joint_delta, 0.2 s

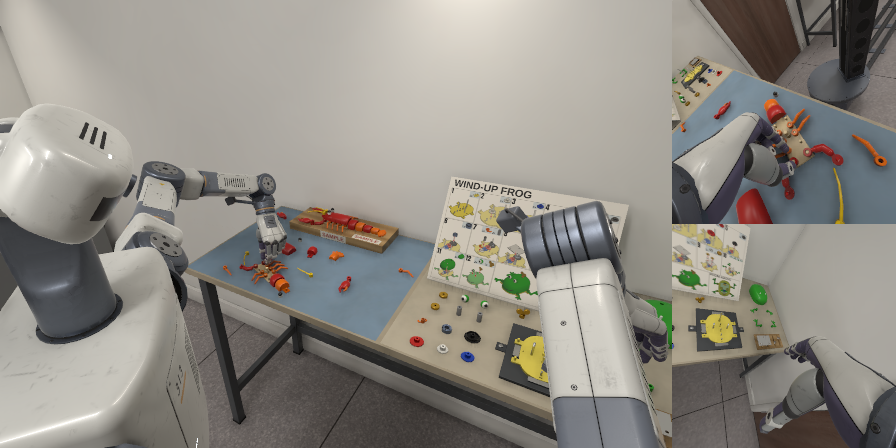R joints 94 32 -68 91 -117 93 -127, 633 -129 288, 0 0 -100, 100 0 0, 96, tips 15 -12 123, 21 106 124, 4 106 125, -13 107 122, -28 104 102. L joints 46 96 -71 66 132 -88 -109, 287 644 29, -18 5 -98, -25 96 10, 6, tips 15 -32 125, 15 -61 125, 6 -43 74, -10 -40 66, -21 -39 59. Torso joints 601. Base. Camera 228 -386 685, 24 85 -48, 96 -29 -3

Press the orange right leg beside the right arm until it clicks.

R500501501501501500500500 L507510514515493494523503t500501500i499495501m500500499r500500500l500500500 B500500500
